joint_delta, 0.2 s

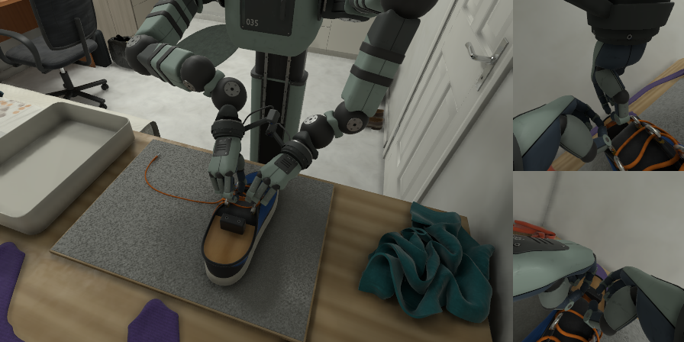R joints 67 10 111 85 45 59 -52, 590 91 136, 23 34 -91, 97 -4 23, 7, tips 14 26 91, 15 54 92, 6 37 62, -8 34 55. L joints 114 17 7 106 -45 45 -45, 593 115 132, 49 -39 -78, -82 11 -57, 0, tips 15 -31 91, 16 -43 92, 5 -36 58, -8 -35 51. Torso joints 741. Base. Camera 939 224 582, -68 -19 -71, -30 95 3

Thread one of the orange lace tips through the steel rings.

R504497471492463497489501t500500500m500500500r500500500 L479511494489445497478500t500497499i501503498m500500500r500500500 B500500500
